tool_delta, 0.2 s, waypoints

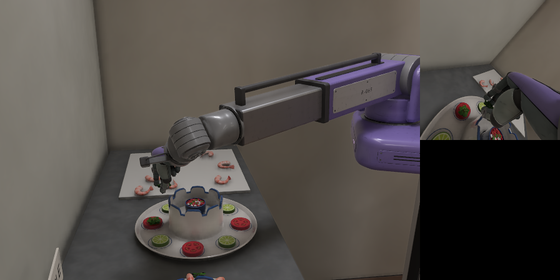R -123 397 869, -11 96 25, -40 -27 88, 9, tips 16 33 122, 23 61 122, 7 54 124, -8 31 75, -18 31 68. Base. Camera 532, 0 31 95, 100 1 0

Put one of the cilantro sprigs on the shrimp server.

R516436492492498508491t500503499i500500500m499497499r500500499l501500500
